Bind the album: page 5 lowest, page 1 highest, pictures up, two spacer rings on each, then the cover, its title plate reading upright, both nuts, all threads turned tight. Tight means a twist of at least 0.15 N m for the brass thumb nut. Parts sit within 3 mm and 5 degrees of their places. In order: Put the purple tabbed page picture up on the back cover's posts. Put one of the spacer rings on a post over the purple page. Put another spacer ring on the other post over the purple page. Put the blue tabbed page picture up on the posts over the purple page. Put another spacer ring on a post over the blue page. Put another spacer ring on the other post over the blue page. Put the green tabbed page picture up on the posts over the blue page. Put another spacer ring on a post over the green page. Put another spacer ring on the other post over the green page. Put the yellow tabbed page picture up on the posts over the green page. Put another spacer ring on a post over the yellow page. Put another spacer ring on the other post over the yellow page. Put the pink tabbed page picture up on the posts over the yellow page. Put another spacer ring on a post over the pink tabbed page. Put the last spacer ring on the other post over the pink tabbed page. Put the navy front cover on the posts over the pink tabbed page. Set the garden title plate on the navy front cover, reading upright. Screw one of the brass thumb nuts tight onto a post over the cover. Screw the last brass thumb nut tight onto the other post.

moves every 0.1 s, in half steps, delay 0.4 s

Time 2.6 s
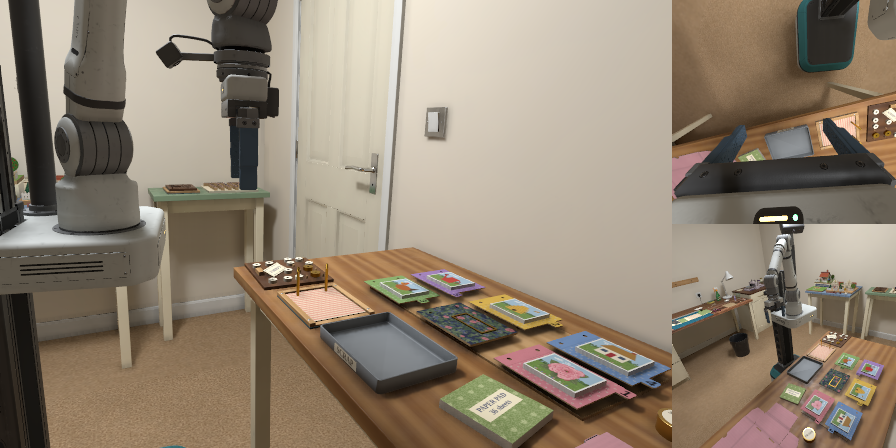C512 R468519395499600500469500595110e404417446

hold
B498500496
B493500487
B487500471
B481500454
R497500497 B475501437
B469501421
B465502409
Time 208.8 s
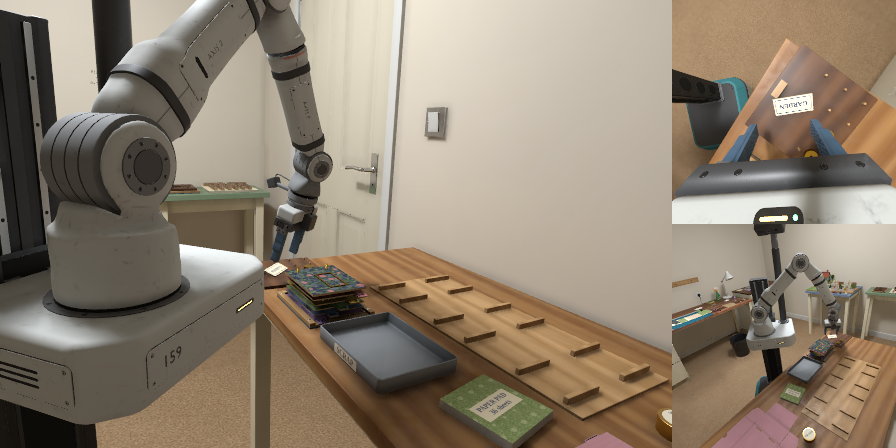C512 R470576499472595510539502592075e464443445

hold
hold
hold
hold
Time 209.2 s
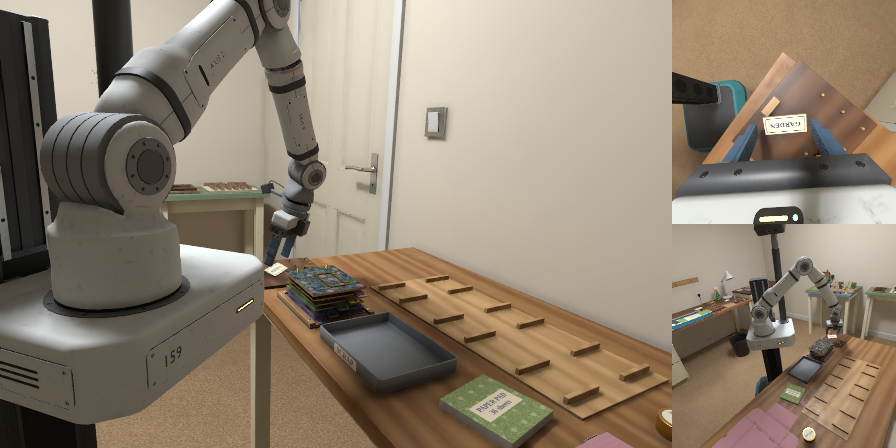C512 R466581505470595509535502594075e463449451

R498512500
R498524500500500502500
R500526500
R500522500
R500512500
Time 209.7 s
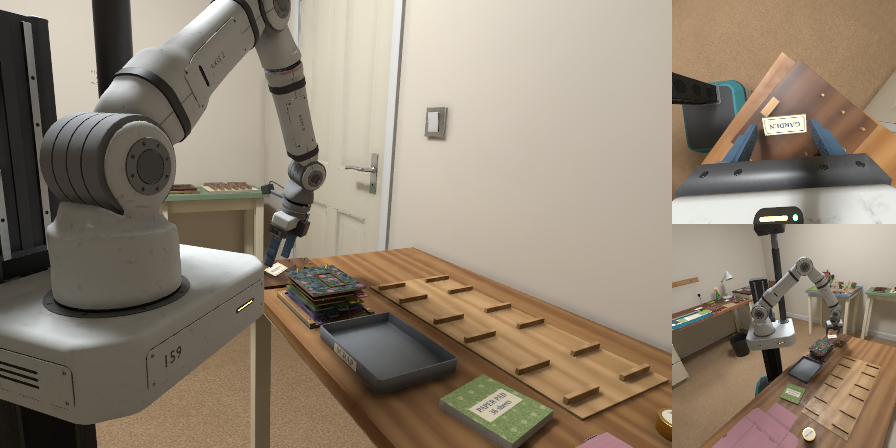C512 R466581505470595510535501594075e463449451

hold
hold
hold
R500500500500500500488
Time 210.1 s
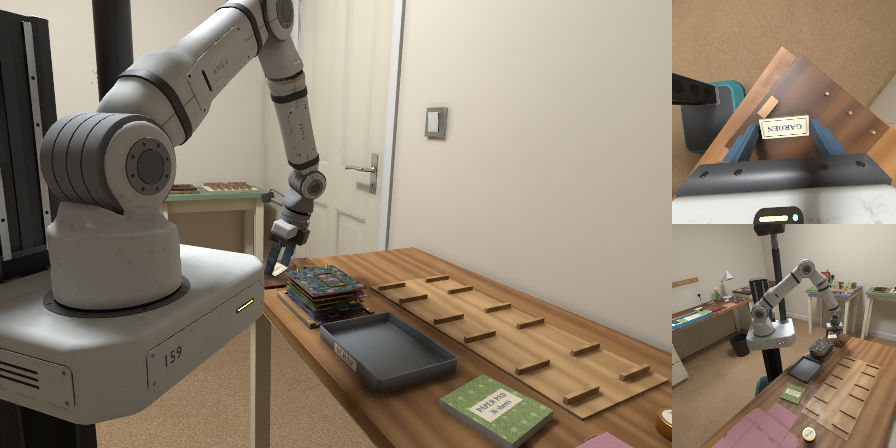C512 R465586505469595509535502594075e464452454

hold
hold
hold
R500490500
R500472498
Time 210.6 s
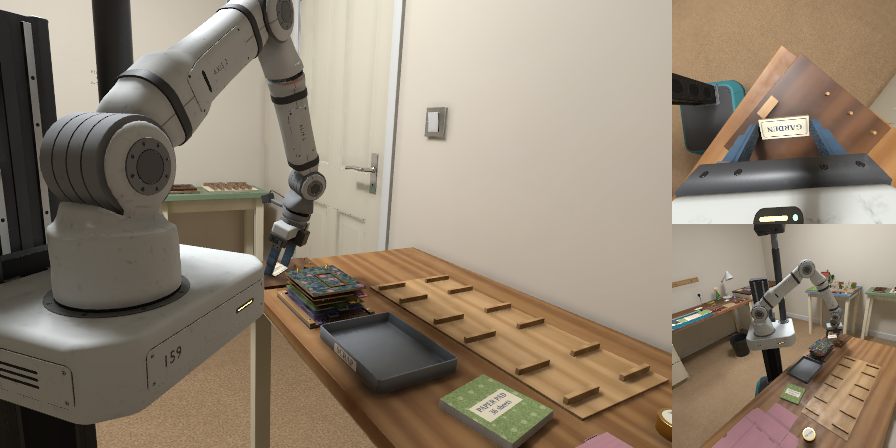C512 R465587505469595509535502594071e464453454

R507458489500500500495
R519450474
R528456462499494498500
R532466454497484495500
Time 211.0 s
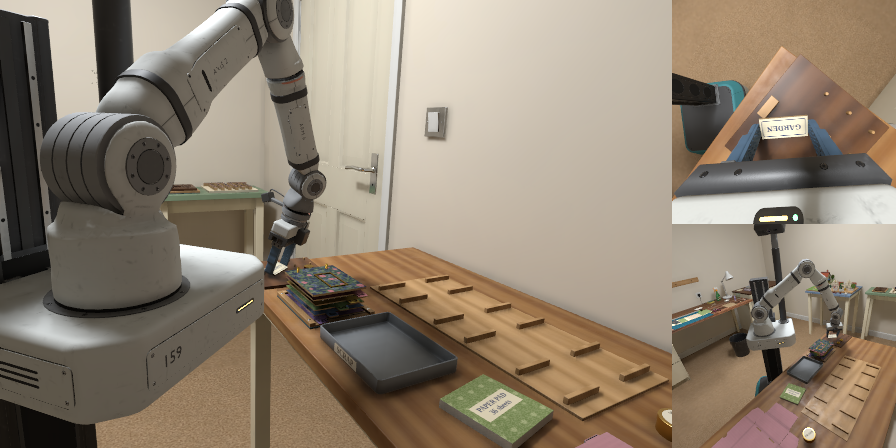C512 R466585505469595509535502594067e464452454

R533478452498476491500
R534486453499470489500
R535490451497468487500
R537492452498468485500
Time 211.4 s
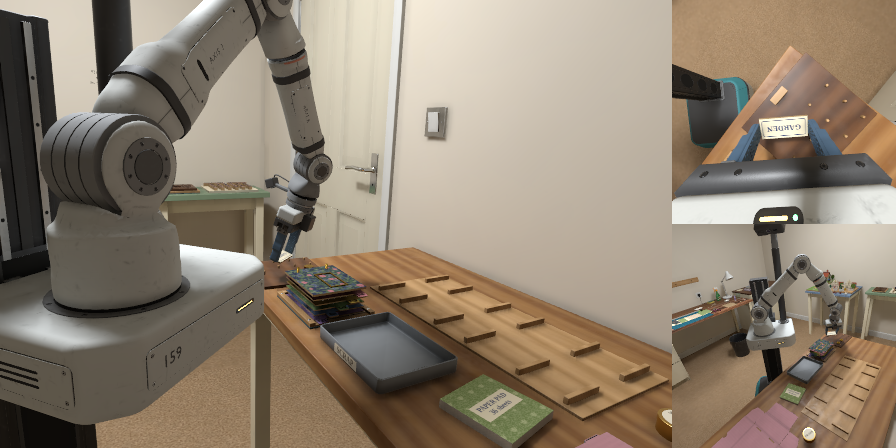C512 R470576499470595508532502595067e464445447

R537492452500466485500
R536492453501466488500
R536494453501466488500
R536494453501468486500
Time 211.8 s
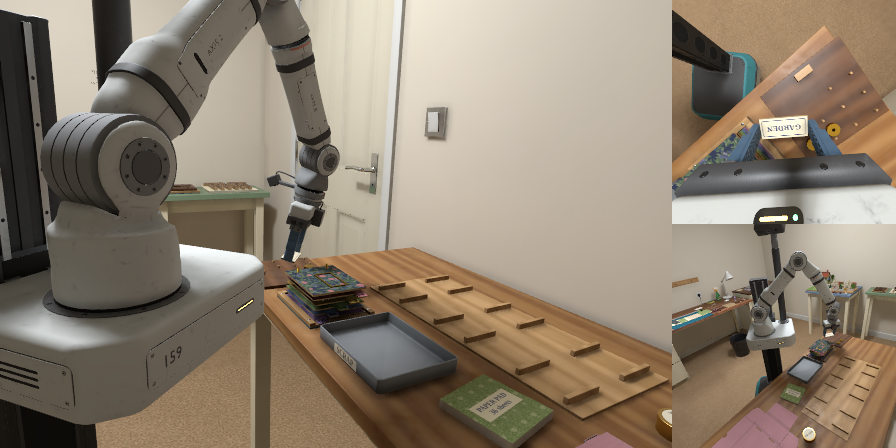C512 R477573488477597501510501599067e465440441

R534494455503468486500
R536494455503466486500
R536494453503466488500
R536494453505468489500
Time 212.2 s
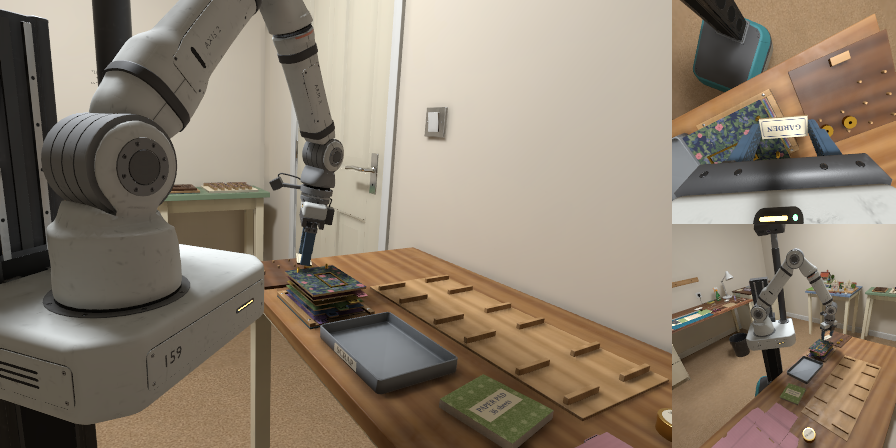C512 R485571478487599497485500599067e466437436

R536496455504474491500
R534500455501486494500
R528504462
R519510474500498498500
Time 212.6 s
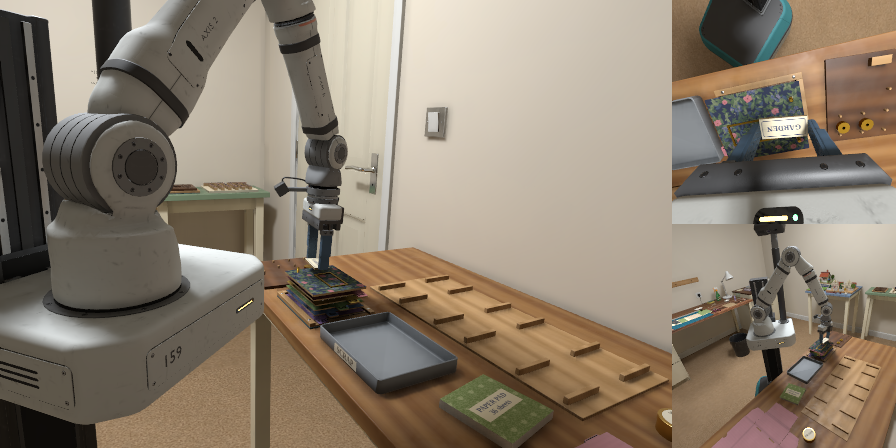C512 R493570468496600498461500592067e467433430

R507510487
hold
R500500500
hold
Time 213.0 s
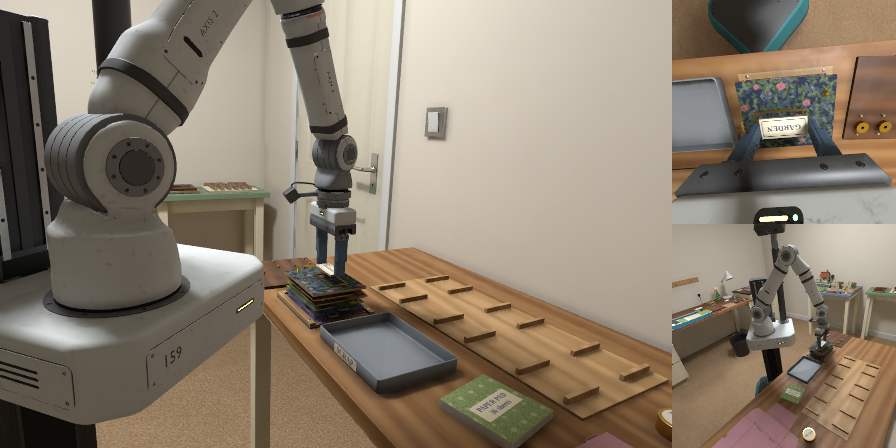C512 R499570459500600500452500588067e470431425

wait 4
R500506500500502500500
R498514501500504500500
R500516502
R500512500
hold
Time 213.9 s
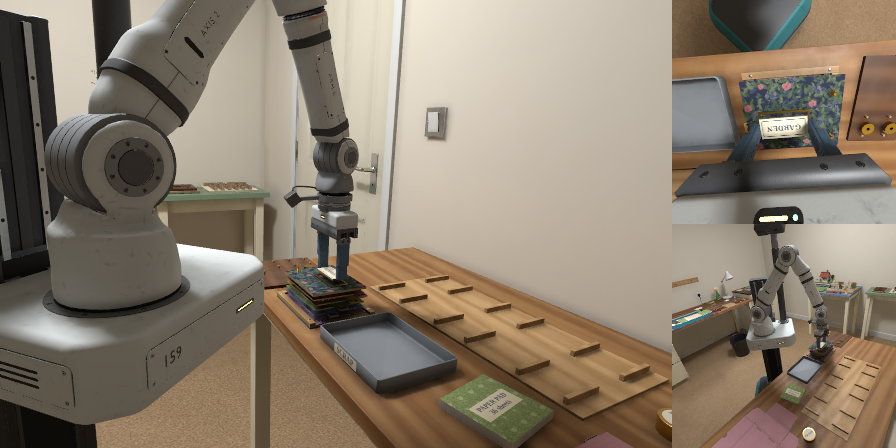C512 R500572458500600500452500588067e471432425

hold
hold
hold
hold
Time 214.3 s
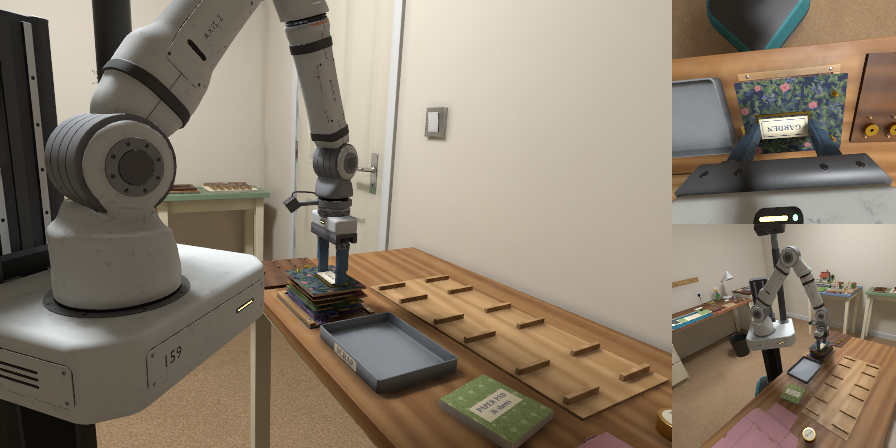C512 R500574458501600500453500588067e472433426

R498502500500500502510
R498502500500500502506
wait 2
R500492498
R500478498
R498472508
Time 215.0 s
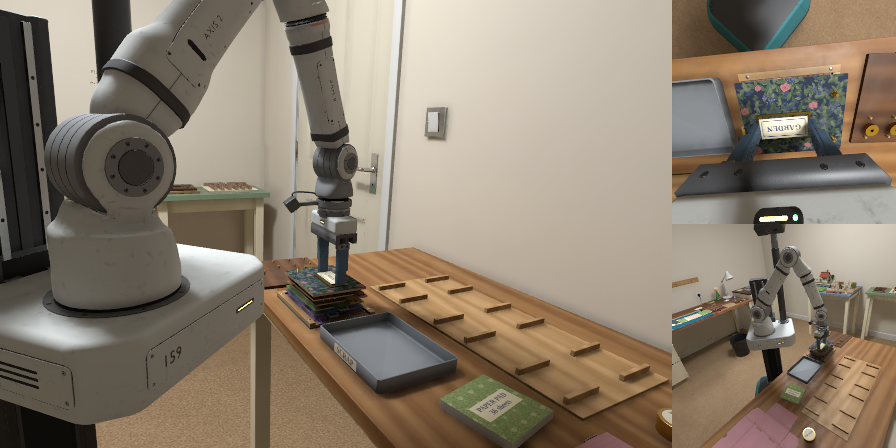C512 R499574458500600500453500588069e472433426

R495478521
R492488533500482500500
R488496540500452500500
R487500542500430500500
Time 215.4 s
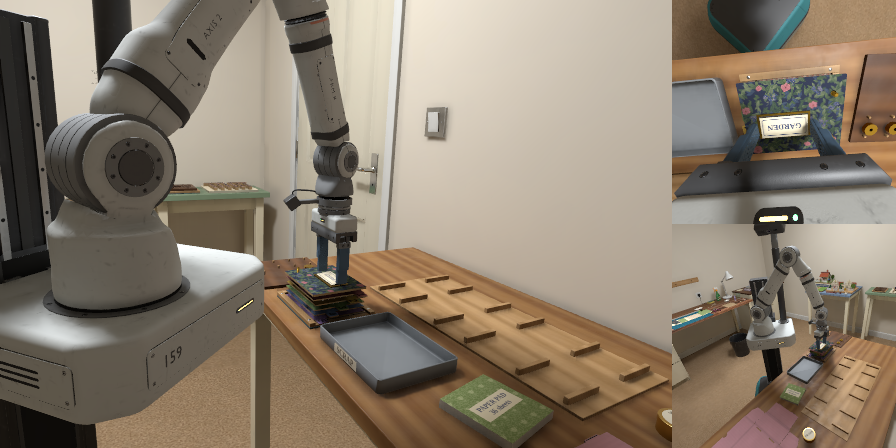C512 R499572458500600500453500588073e470431425

R487504542500422500500
R489504545500422500500
R487504544500422500500
R487506542500422500500
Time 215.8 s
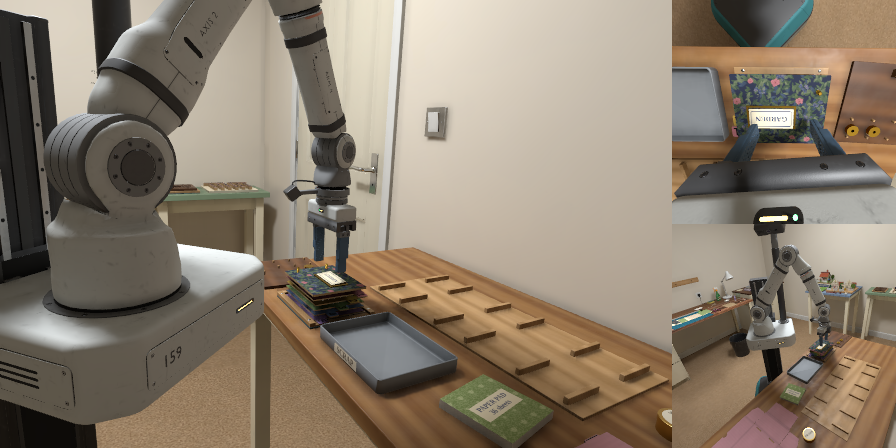C512 R498569465500600500440500580073e469431427

R489506543500422500500
R489506543500424500500
R487506542502422500500
R487506542502422500500
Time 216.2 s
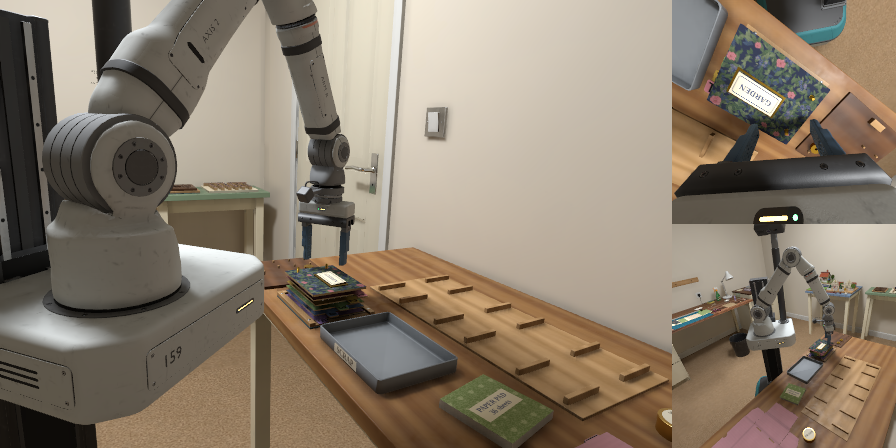C512 R495570474500600499406500533073e467434432

R489506543500422500500
R489506543500422498500
R487508542500422500500
R487506544500422500500
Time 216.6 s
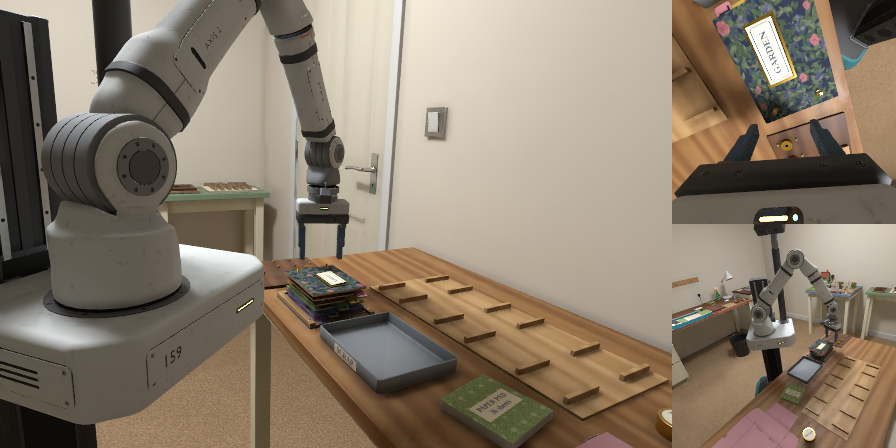C512 R493572483500600500403500475073e466437437

R489506543500424500500
R487506542502424500500
R487508542502422500500
R487512544500436500500
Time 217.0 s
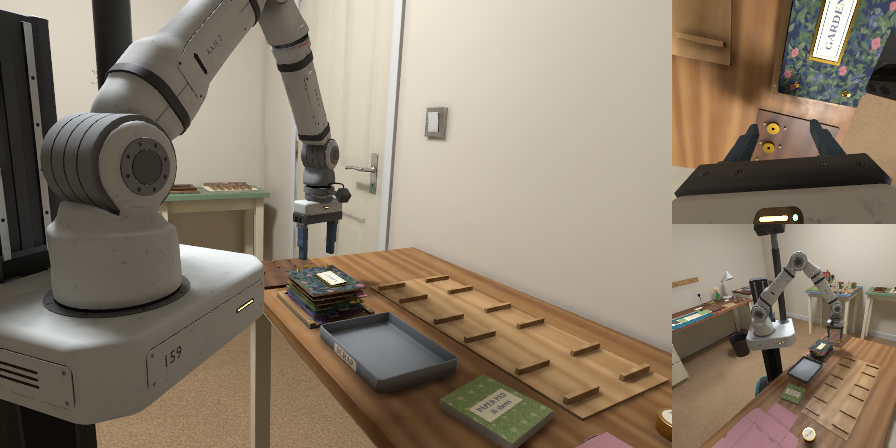C512 R491573493500600500433500426073e465441442

R488514548500464500500
R489516543500486500500
R491520527
R497516512
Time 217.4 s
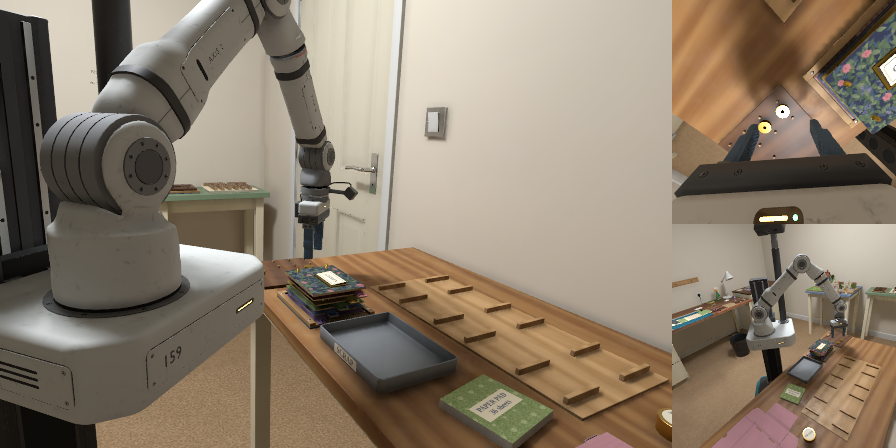C512 R488574502500600500485500401073e463445448

hold
hold
R500500500
hold
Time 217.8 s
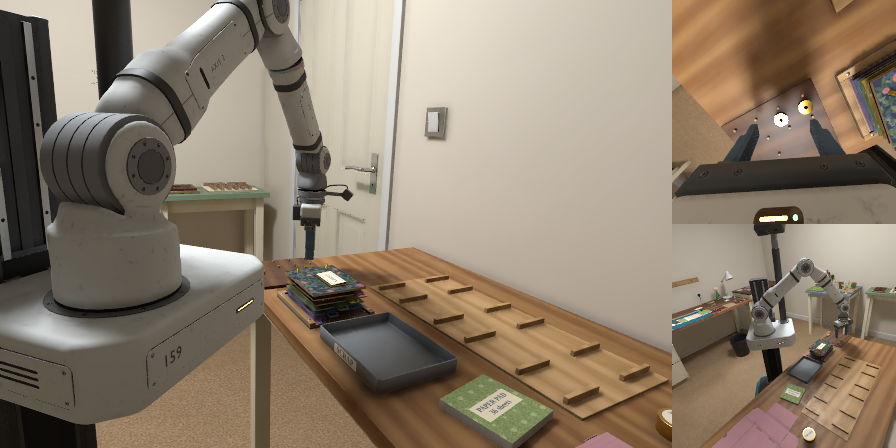C512 R486578510500600499502499400073e462451453

hold
R500498500
hold
hold
R500504500500500500460
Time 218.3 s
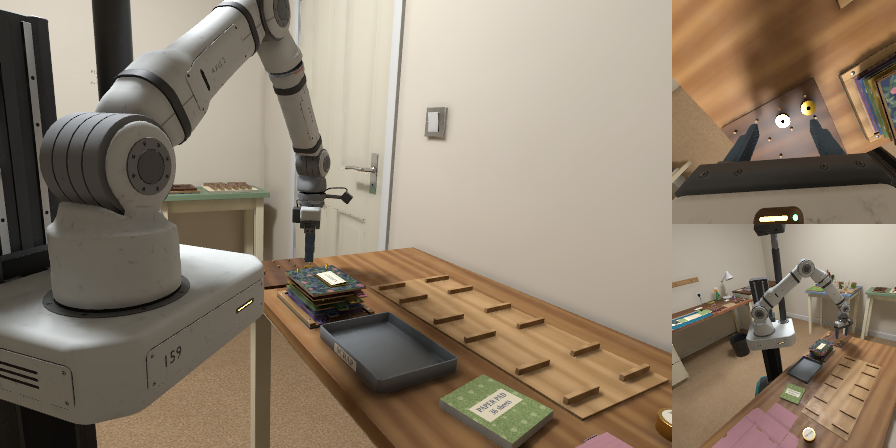C512 R486579511500600499501499400073e463452454

R498510501500500500460
R498512501500500500460
R498512501500500500466
R498516500
R498520500
R500522502
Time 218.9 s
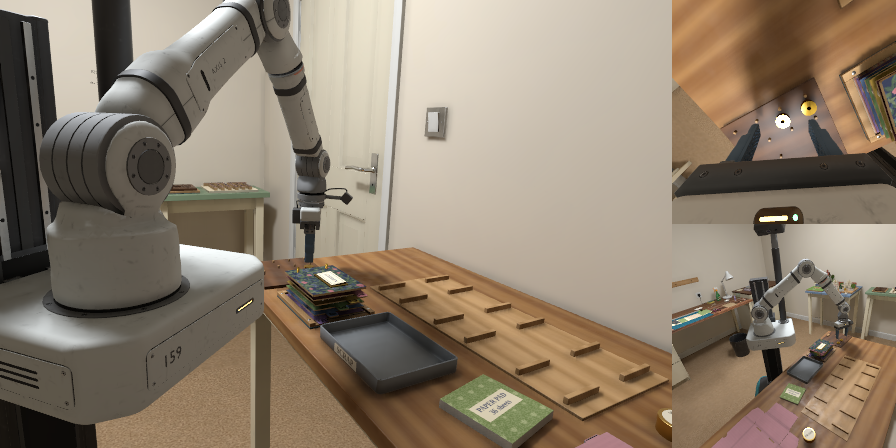C512 R486580511500600499501499400065e463452454

R500522502
R500522500
R500520498
R500512500
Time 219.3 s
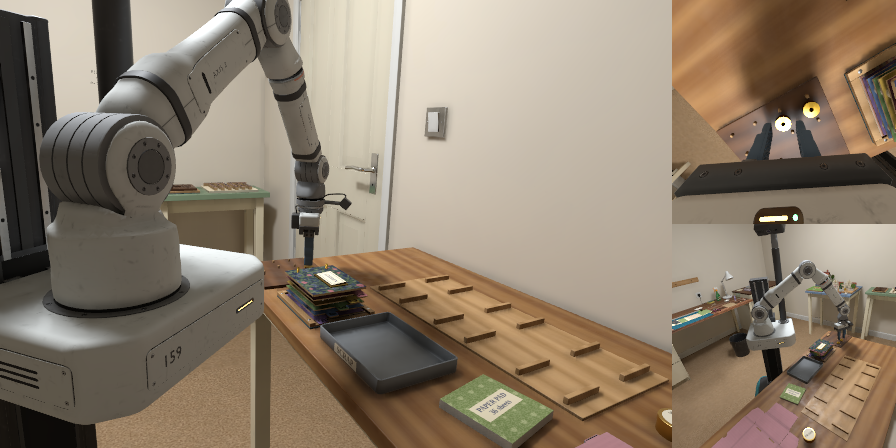C512 R485584511500600499501499400033e463455456

hold
hold
hold
hold
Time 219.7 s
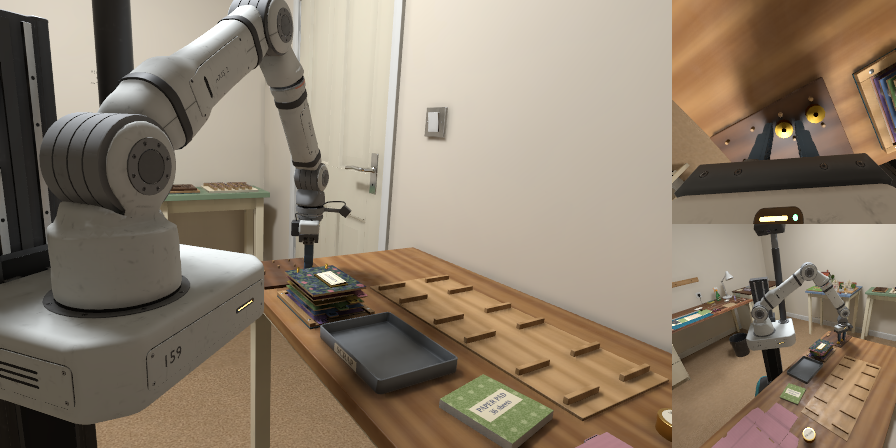C512 R485588511500600499501499400031e464458458

R500502500500500500485
hold
hold
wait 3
R498492500
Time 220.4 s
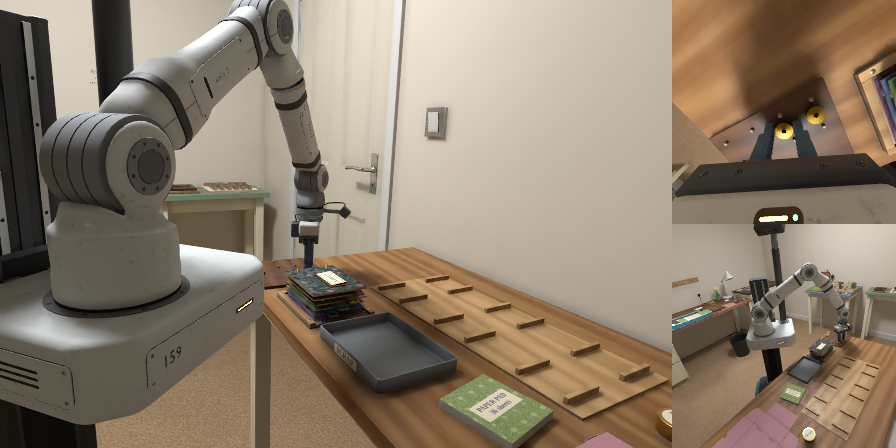C512 R485588511500600499501499400024e464458458

R498476500
R502454492
R505438479
R509440465500492500500
R512454453500480500500
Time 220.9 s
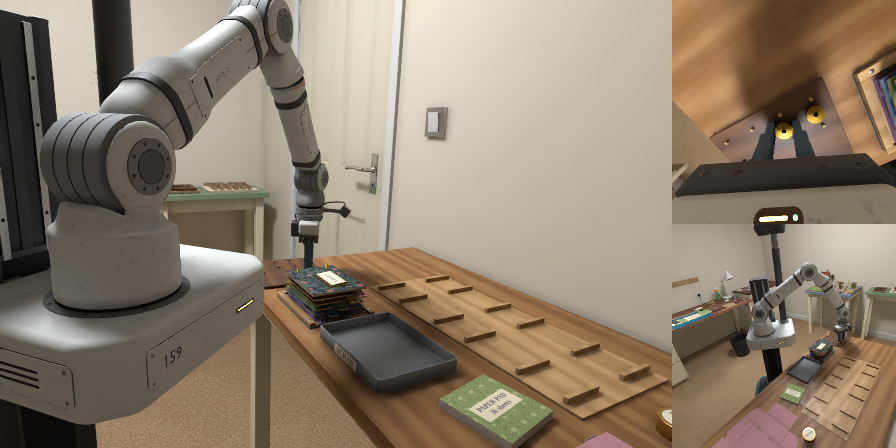C512 R485586511500600499501499400024e463456457

R514468446500472500500
R515478442500466500500
R515482440500464500500
R515486440498464500500
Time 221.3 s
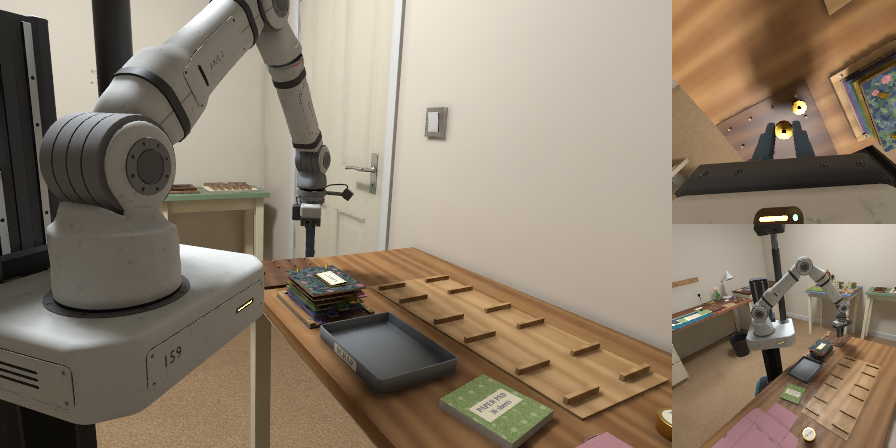C512 R486576506500600500506500400024e462449451

R515486440498464500500
R515486440500464500500
R515490440500468500500
R515494440500476500500
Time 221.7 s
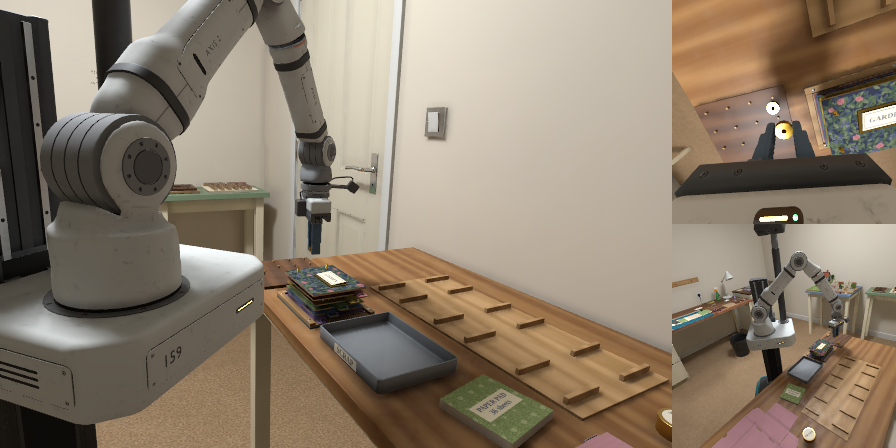C512 R489571493500600500531500405024e463441443

R512500453500486500500
R507510471
R503512488498498500500
hold
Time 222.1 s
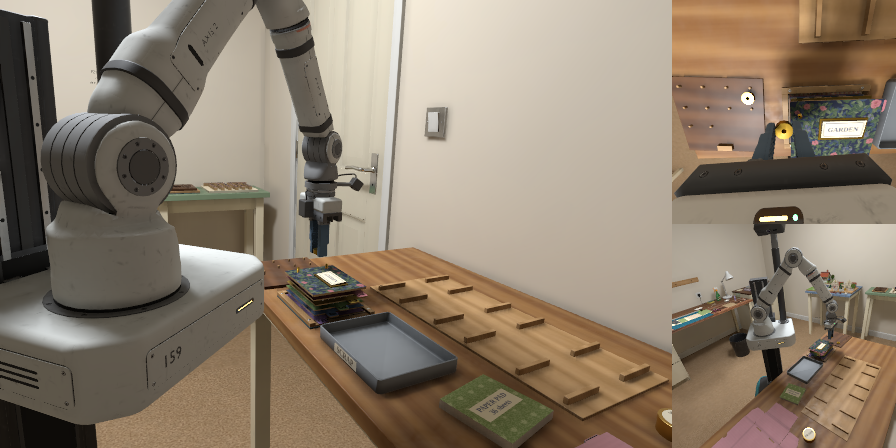C512 R492569480500600500553500415024e465435435

R500500500
hold
hold
hold
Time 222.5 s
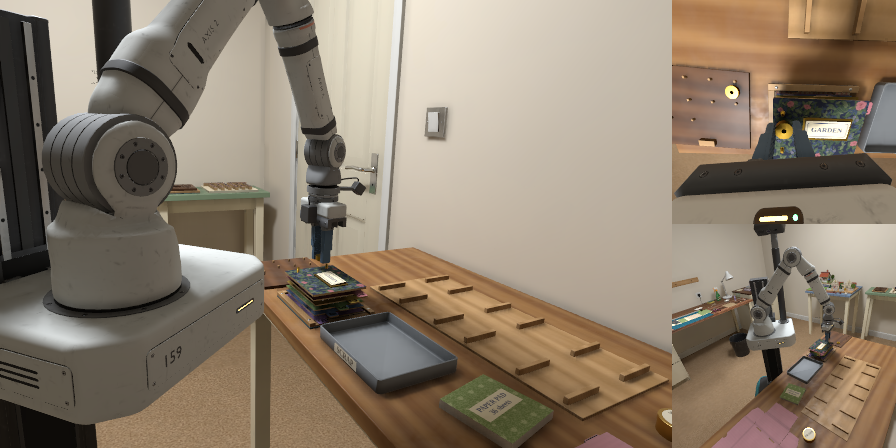C512 R494570475500600500557500418024e466434432

R500500500
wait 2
R501500502
R505502503
R507504506
R507504506
R507502506
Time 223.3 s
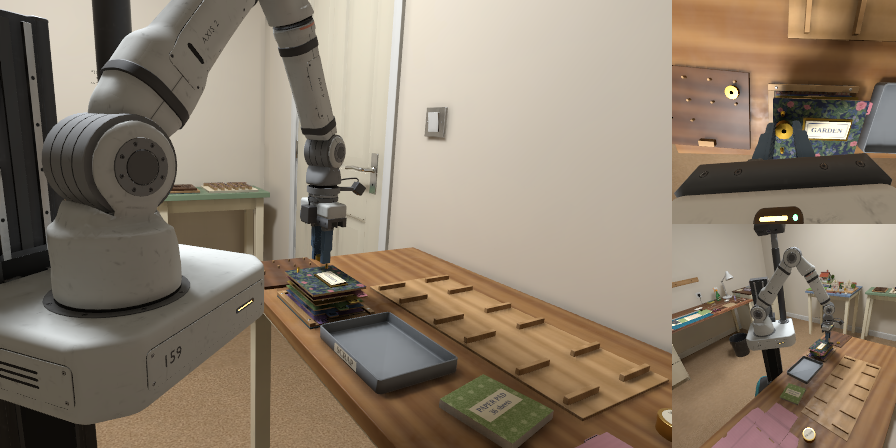C512 R494570475500600500557500418024e466434432

R509502506
R509504506
R505506503
R502508500
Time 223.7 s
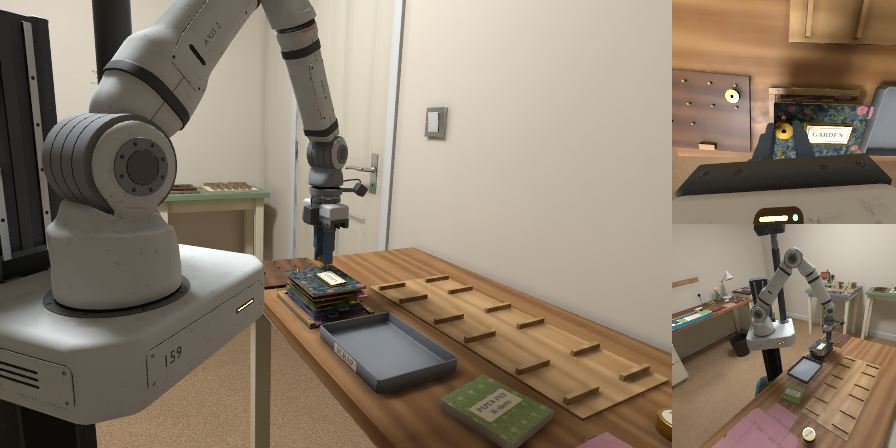C512 R495571476500600500557500418024e467435433

R500510500
R500510500
R500510500
R500508500
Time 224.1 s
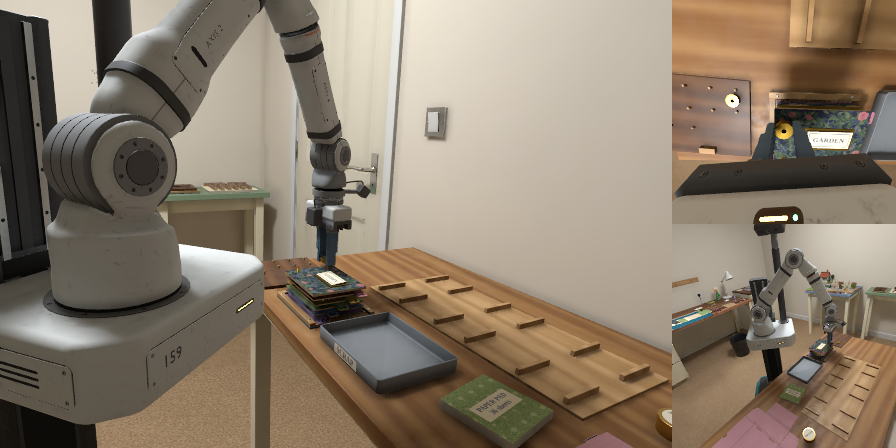C512 R496572477500600500557500418024e468436434

R500500500
hold
hold
hold
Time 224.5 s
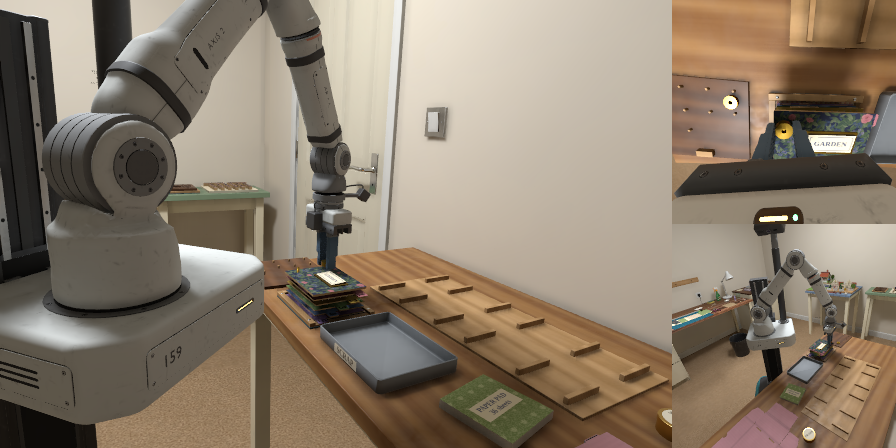C512 R497574477500600500557500418024e469438435

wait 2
R498500500500546500500
R498500500500590500500
R500500500500606500500
R500500500500608500500
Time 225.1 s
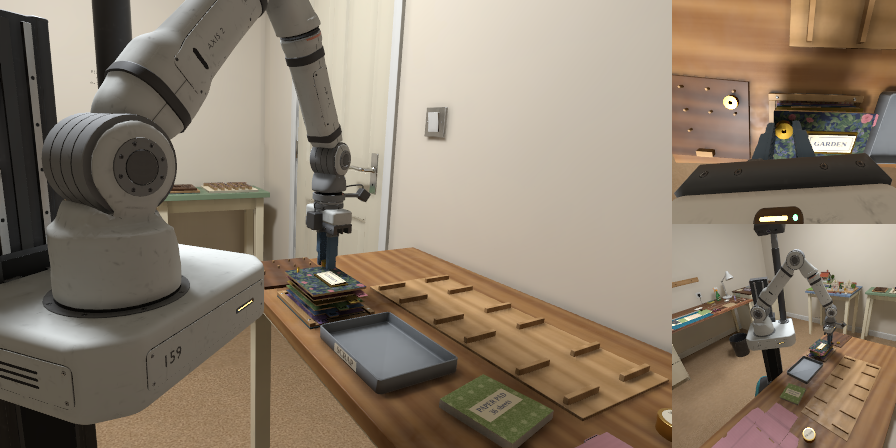C512 R497574477500600500557500418024e469438435

R500500500500608500500
R500500498500608500500
R499500498502608500500
R499500498502608500500
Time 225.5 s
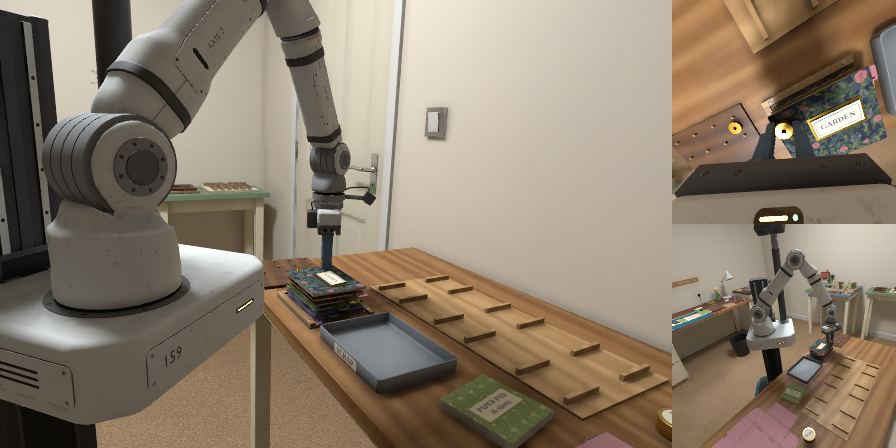C512 R497574477500600500498500400024e469438436

R498500500500608502500
R498500500500608502500
R498500500500608500500
R499498498500608500500
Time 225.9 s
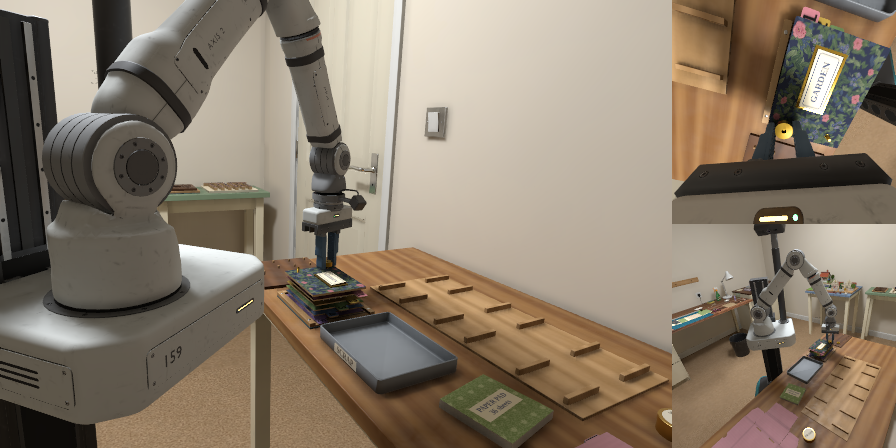C512 R497574477500600500426501432024e469437435

R499500498500608502500
R498500500500610502500
R496500499500610502500
R498498501502608500500
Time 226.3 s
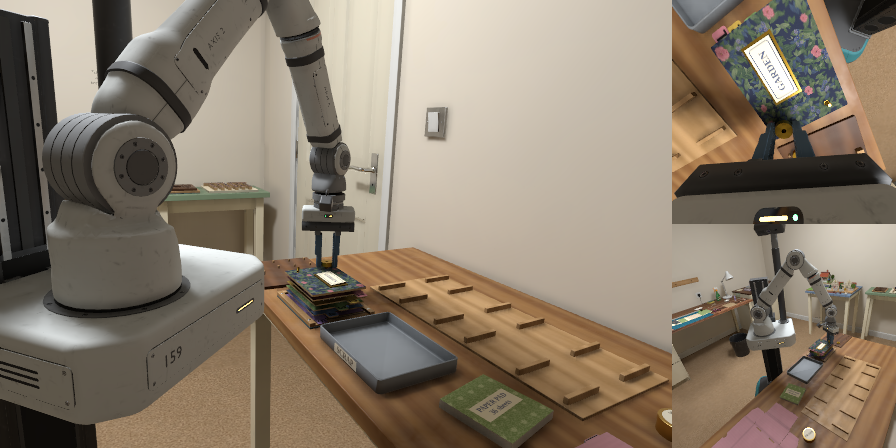C512 R497574477501600500400501506024e469437435

R498498500502608500500
R498498500500608500500
R498500500500608502500
R498500500501608502500
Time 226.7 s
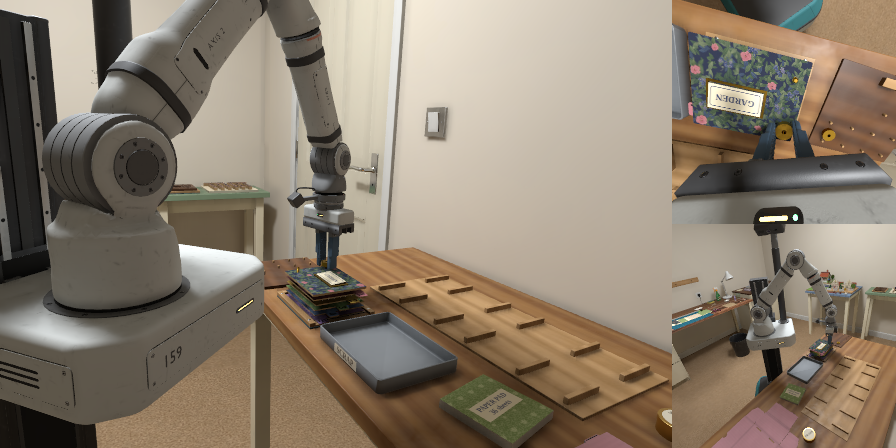C512 R497574477500600500436500577023e469438436

R499500498502608500500
R499498498500608500500
R498500500500608502500
R498500500500608502500
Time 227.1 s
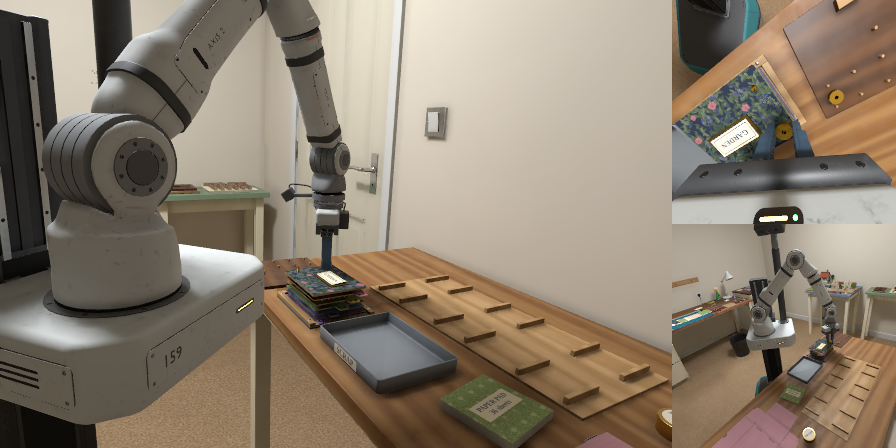C512 R497574477500600500511500599023e469438436

R498500500500608500500
R498498500500608500500
R499498498502610500500
R499500498500602500500
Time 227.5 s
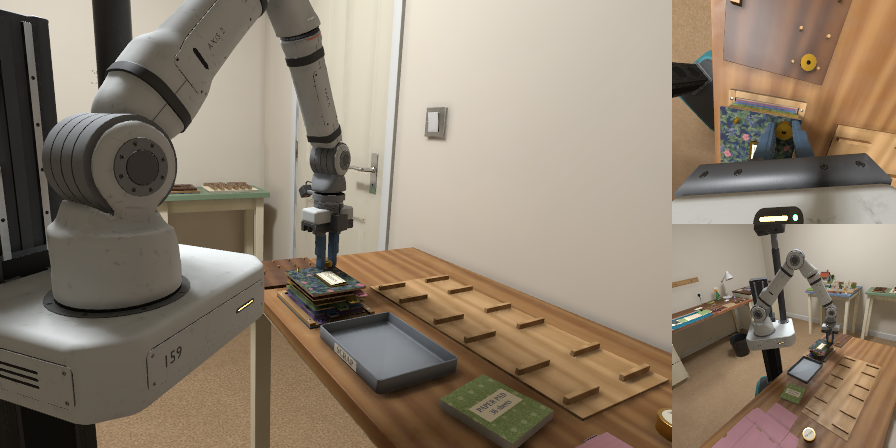C512 R497574477500600500579500561023e469438436

R498500500500564502500
R498500500
hold
R498498500500500500500
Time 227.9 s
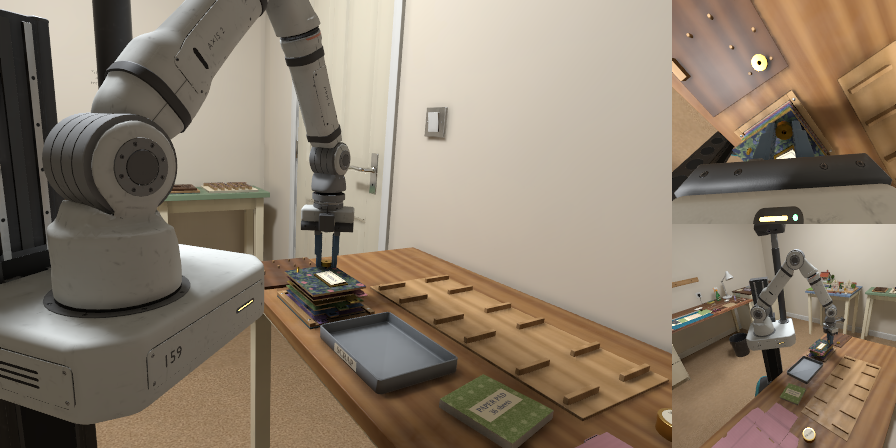C512 R497574477501600500599499485023e469437435

hold
hold
R498500500500498500510
R498500500500498500508
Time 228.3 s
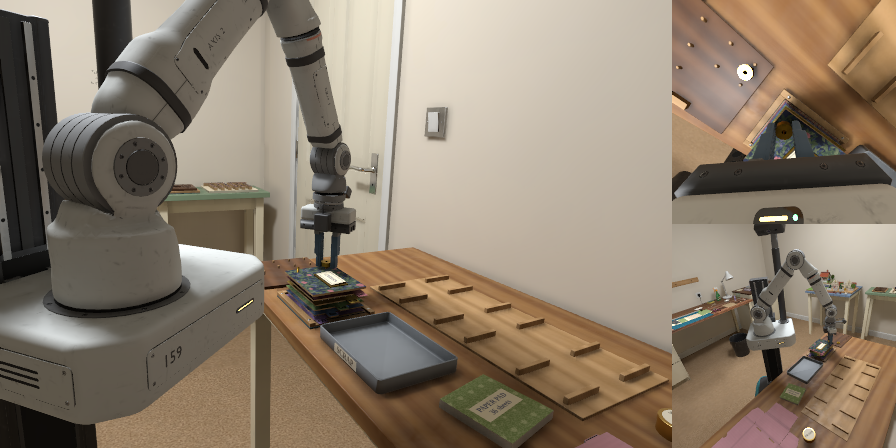C512 R497574477500600500594500467023e469438435

hold
hold
R500498500500492502500
R500498500500454500500
R500500500500414500500
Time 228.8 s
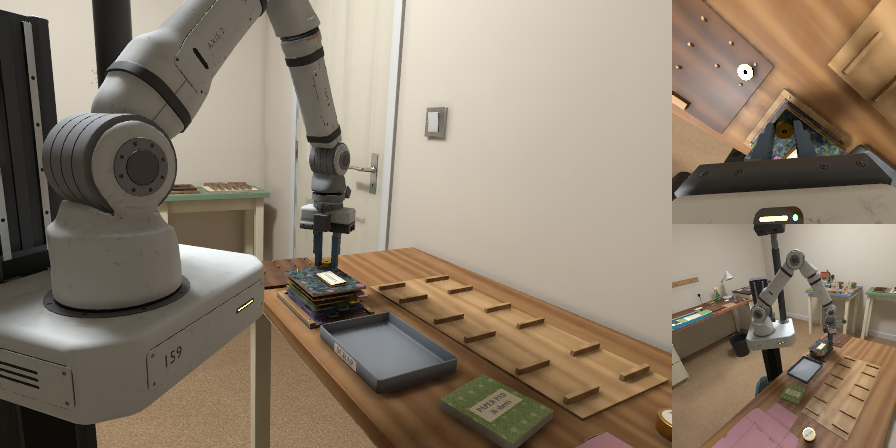C512 R496574477501600500594499467031e469437436

R500500500500394500500
R500500500500390500500
R500500498500388500500
R500500500500388500500
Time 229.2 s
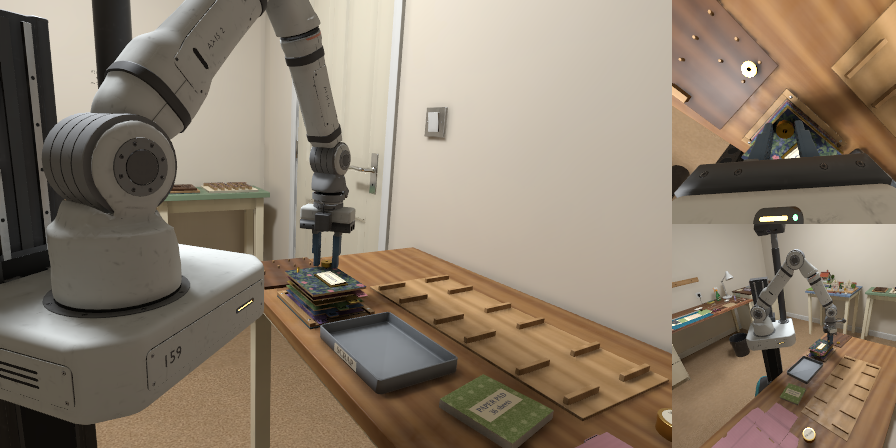C512 R496574477500600500598500481031e469437435

R500500500500390500500
R500500500500390500500
R500500500500388498500
R500498500500388498500
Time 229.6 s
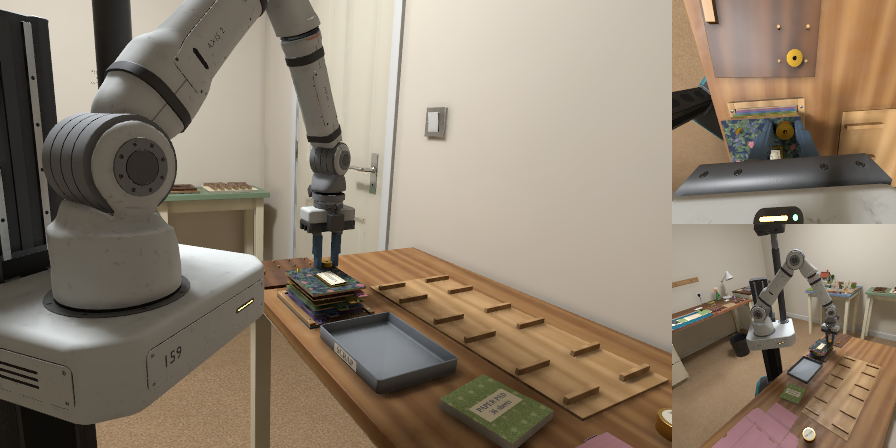C512 R496574477500600500582500558031e469437435

R500498500500390500500
R500500500498390500500
R500500500498388500500
R500500500500388500500
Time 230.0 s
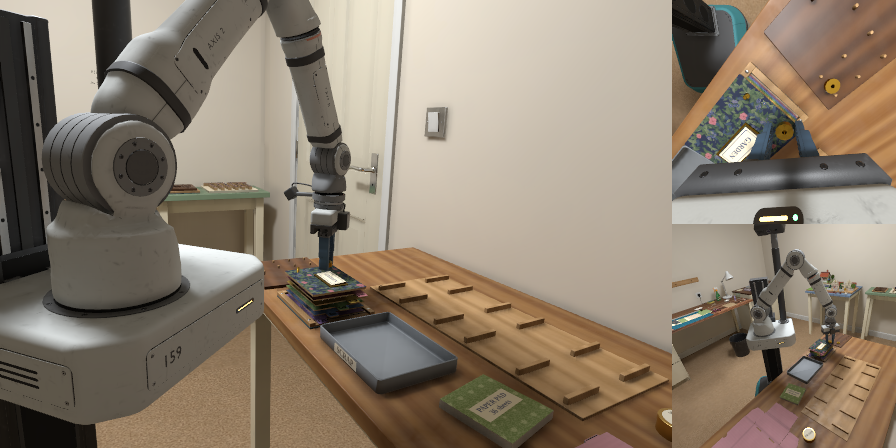C512 R497574477500600500512500599031e469438435

R500500498500390500500
R500500498500390500500
R500500500500388500500
R500500500500388500500
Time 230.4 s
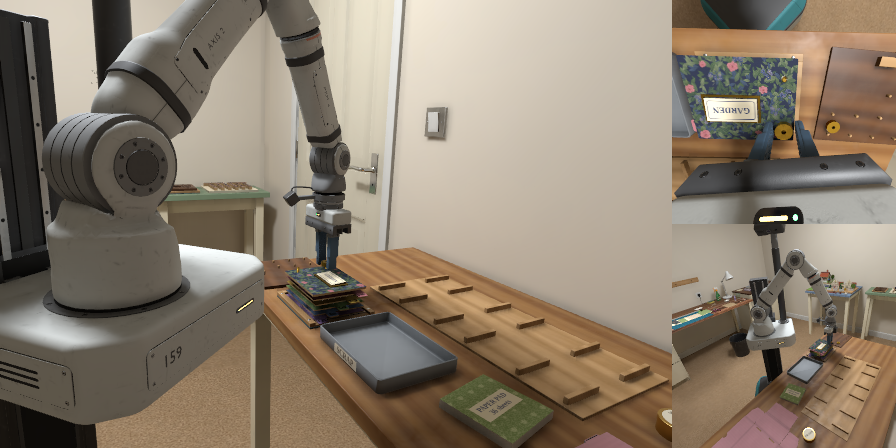C512 R496574477500600500435500576031e469438436

R500500500500390498500
R500498500500390498500
R500498500500388500500
R500500500500388500500
